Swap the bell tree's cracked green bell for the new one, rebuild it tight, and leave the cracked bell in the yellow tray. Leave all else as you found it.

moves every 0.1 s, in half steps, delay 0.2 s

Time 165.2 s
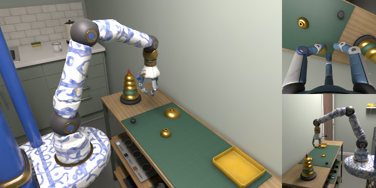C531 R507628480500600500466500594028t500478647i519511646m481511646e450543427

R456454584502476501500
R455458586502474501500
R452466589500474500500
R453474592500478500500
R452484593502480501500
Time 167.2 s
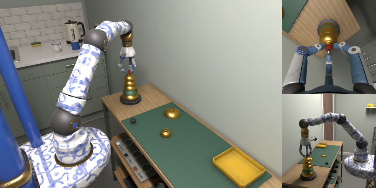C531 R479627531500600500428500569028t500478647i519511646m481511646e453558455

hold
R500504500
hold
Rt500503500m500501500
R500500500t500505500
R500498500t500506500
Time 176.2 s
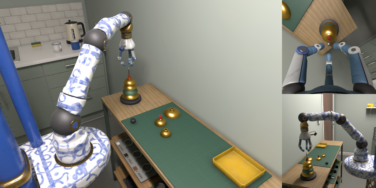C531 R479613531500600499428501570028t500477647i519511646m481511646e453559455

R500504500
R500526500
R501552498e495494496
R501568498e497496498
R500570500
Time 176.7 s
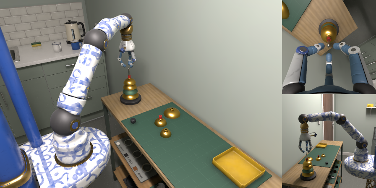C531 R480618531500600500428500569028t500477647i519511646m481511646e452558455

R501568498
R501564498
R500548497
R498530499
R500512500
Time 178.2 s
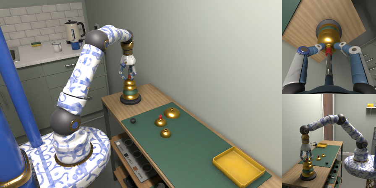C531 R480636531500600500428500569026t500479647i520512646m484510647e454559455

Rt500503499i498498499m504498498
Rt500507497i493496497m508495495
Ri493496497m509495495
Rt500506497i493496497m509494495
Rt500506498i495497498m510494495
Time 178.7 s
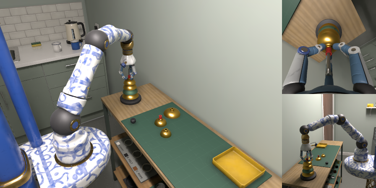C531 R480636531500600500428500569019t500482646i515509644m486508646e454559455

R500496497t500507497i494497497m511493494
R501486498t500508497i493496497m512492493
R500452500t500508497m513491493
R500418500i492495496
R500402500t500507497i493496497m510493494
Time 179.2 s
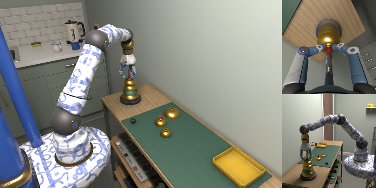C531 R480634531500600500428500569017t500483645i515509644m487508646e453559455

R502404497500502500500m511492494
R505412484500504500500t500508496i492496496m511492493
R509426467500506500500t500509496i491495495m512491493
R517456436500510500500t500508497m509495495
R526486410500516500500
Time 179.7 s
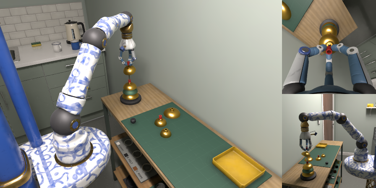C531 R481609528500600500430500571011t500485645i513508643m491505644e452556452

R530506395500518500500t500507497i494496497m508496496
R530516395497518500500t500507497i493495497m509495495
R529530400497520500500
R527544406499522502500
R525556412499522502500i492495496
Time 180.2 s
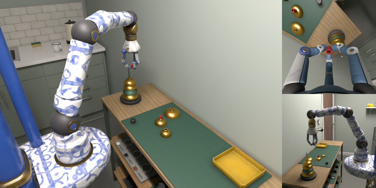C531 R487610505500600500440500580011t500485645i513508644m491506644e448545436

R523566418497520500500
R522570422498520499500
R522572422498520499500
R523572421500518500500
R523572421500518500500
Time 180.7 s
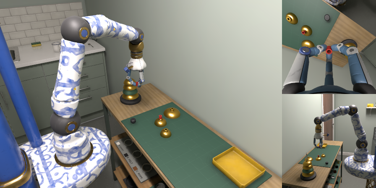C531 R494626483500600500457500590011t500485645i513508644m491506644e444540424

R521570421498520499500
R519570423498520499500
R521572424500522500500
R521574431500522500500
R515584446498514499500
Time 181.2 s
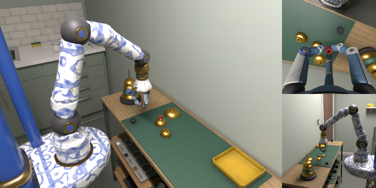C531 R500645463500600500473500596011t500485645i513508644m491506644e445540420

R509588464
R504560481
hold
hold
Rt500505498i496497498m504497498
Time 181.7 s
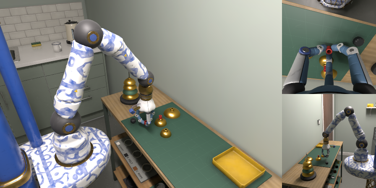C531 R503664453500600500481500598011t500485645i513508644m491506644e454543423

R502492501
R503456492
R507422478500504500500
R513434445500516500500
R519470420500530500500t500506497i494495497m507496497
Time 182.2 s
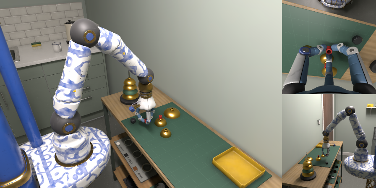C531 R503658452500600500481500598011t500485645i513508644m491506645e452542421

R522510412499534502500t500508496i492495495m508495495
R519538420499528502500i492494495m509495495
R512572447499516502500t500507497i493495496m507495496
R503592475t500508496i492495496m508495495
R500566493498502499500
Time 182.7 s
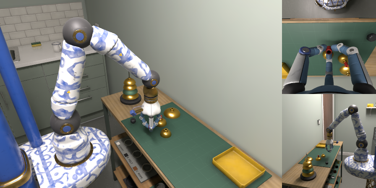C531 R508657433500600500504500600011t500485645i513507644m491506645e448540415

R498526499
hold
Rt500504498i496497498m504497498
R502500501
R502504501
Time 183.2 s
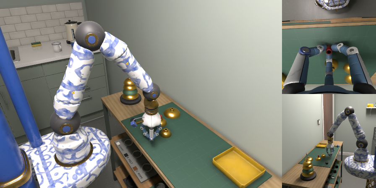C531 R508668431500600500506500600011t500485645i513508644m491506645e457544417

R500508500
R500510500
R500510500
R499510502
R499510502
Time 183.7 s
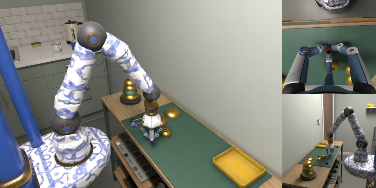C531 R508670431500600500506500600011t500485645i513508644m491506645e458544417

R500508500
R500508500
R500506500
hold
R500500500t501506497i495496497
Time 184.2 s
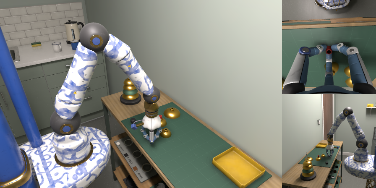C531 R508672431500600500506500600011t500485645i513508644m491506645e460545418

Rt501505498i496497498
hold
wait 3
Rt500504498i497497498m503498498
Rt500501499i499499499m501499499
Rt500499500i501500500m499500500
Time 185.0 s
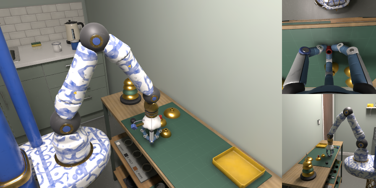C531 R508672431500600500506500600012t500485645i513508644m491506645e460545418

Rt500499500i501501500m499501500
Rt500498500i501501500m498501500
Rt500497500i502501500m498501500
Rt500496500i502501500m497502500
hold
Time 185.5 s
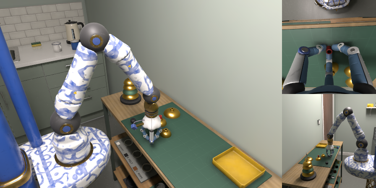C531 R508672431500600500506500600015t500483645i515509644m489507645e460545418

Rt500499500i499500500m498501500
R500496500i499499500
R500494500
Rt500500501i501500501m496502501
Rt500499501i502501501m495502501
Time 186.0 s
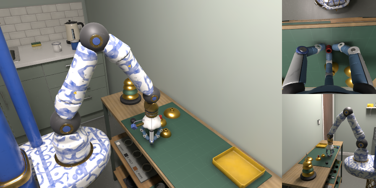C531 R508671431500600500506500600020t500480645i516509644m487508645e460545418

Rt500498501i503502502m495502501
hold
R500492500
R502452501i501501500
R500410503
